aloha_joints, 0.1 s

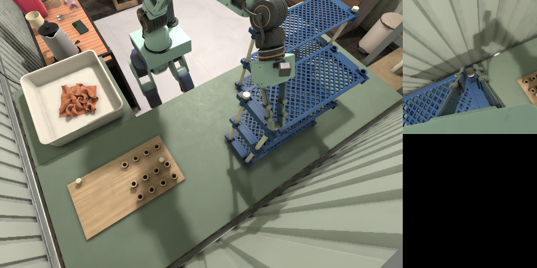R joints -6 33 7 57 -21 53 28, 773 59 1215, 63 -12 -76, -18 -98 0, 22. Torso joints 337. Base. Camera 887 -284 1738, -34 23 -91, 53 84 1
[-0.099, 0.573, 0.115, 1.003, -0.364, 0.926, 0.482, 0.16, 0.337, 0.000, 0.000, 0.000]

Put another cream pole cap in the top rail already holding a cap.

[-0.099, 0.588, 0.113, 1.014, -0.363, 0.916, 0.484, 0.00, 0.337, 0.000, 0.000, 0.000]
